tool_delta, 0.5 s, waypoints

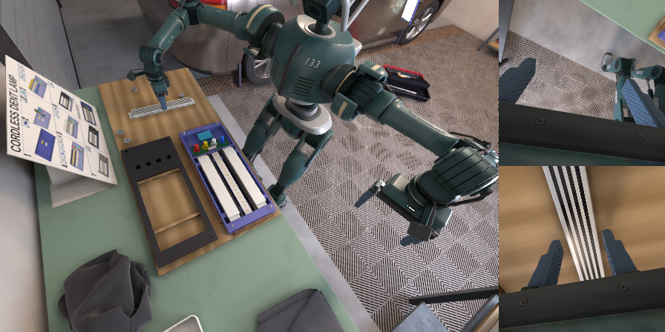R -291 692 777, 0 100 0, -48 0 88, 50. L 365 463 193, 0 100 0, -70 0 72, 110. Base. Camera 1564, 10 82 57, 99 -12 0

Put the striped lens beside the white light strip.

R500500514 L500500500
